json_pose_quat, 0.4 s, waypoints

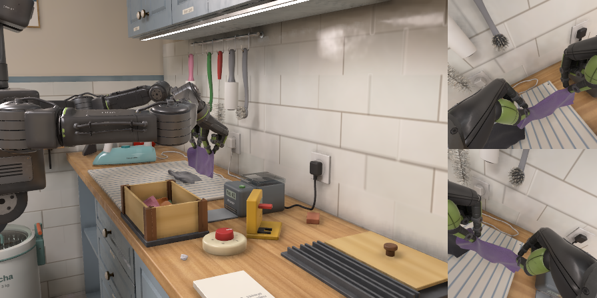R 623 -50 161, 5 28 -96, 99 -12 1, 0, tips 15 41 123, 17 55 124, 7 45 63, -10 43 56, -22 42 51. L 639 71 164, -3 -28 -96, -99 13 0, 0, tips 16 -37 125, 18 -51 125, 6 -45 63, -10 -43 56, -22 -42 51. Base. Camera -102 -1233 406, 54 83 -17, 84 -55 -1
{"right": {"position": [0.623, -0.050, 0.161], "rotation": [0.091, -0.741, -0.656, -0.111], "gripper": 0.000, "thumb": [0.015, 0.041, 0.123], "index": [0.017, 0.055, 0.124], "middle": [0.007, 0.045, 0.063], "ring": [-0.010, 0.043, 0.056], "little": [-0.022, 0.042, 0.051]}, "left": {"position": [0.639, 0.071, 0.164], "rotation": [0.105, 0.652, -0.745, 0.095], "gripper": 0.000, "thumb": [0.016, -0.037, 0.125], "index": [0.018, -0.051, 0.125], "middle": [0.006, -0.045, 0.063], "ring": [-0.010, -0.043, 0.056], "little": [-0.022, -0.042, 0.051]}, "base": [0.000, 0.000, 0.000]}

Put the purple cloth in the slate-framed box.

{"right": {"position": [0.594, -0.053, 0.184], "rotation": [0.094, -0.742, -0.655, -0.104], "thumb": [0.017, 0.052, 0.118], "index": [0.019, 0.043, 0.119], "middle": [0.006, 0.045, 0.063], "ring": [-0.011, 0.042, 0.056], "little": [-0.021, 0.041, 0.051]}, "left": {"position": [0.609, 0.067, 0.187], "rotation": [0.111, 0.652, -0.744, 0.091], "thumb": [0.017, -0.058, 0.117], "index": [0.020, -0.031, 0.117], "little": [-0.021, -0.042, 0.051]}}
